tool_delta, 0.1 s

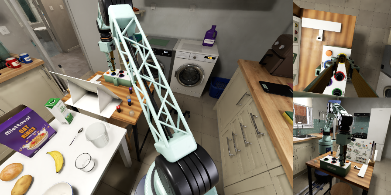R -327 540 993, 0 100 0, 35 0 94, 24. Base. Camera 659, 0 69 73, 100 0 0

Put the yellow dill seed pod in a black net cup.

R500500501500500500515 B500500500
